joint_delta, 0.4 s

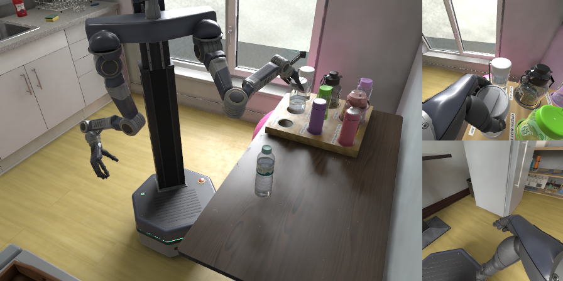R joints 85 -7 46 73 34 -110 -93, 62 -300 608, 27 54 -80, 89 -45 0, 96, tips 15 -12 123, 21 106 124, 4 106 125, -13 107 122, -28 104 102. L joints 9 65 86 110 -79 -52 65, 131 649 935, 15 57 -81, 97 -24 0, 77, tips 15 -4 125, 21 -96 126, 4 -97 126, -12 -92 122, -27 -94 108. Torso joints 533. Base. Camera 1432 -163 1692, -78 22 -59, 29 96 -3

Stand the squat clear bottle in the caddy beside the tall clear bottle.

R500500500499499500500500 L506499502491495495499485t501479499i500507501m501509500r500504500l500500500
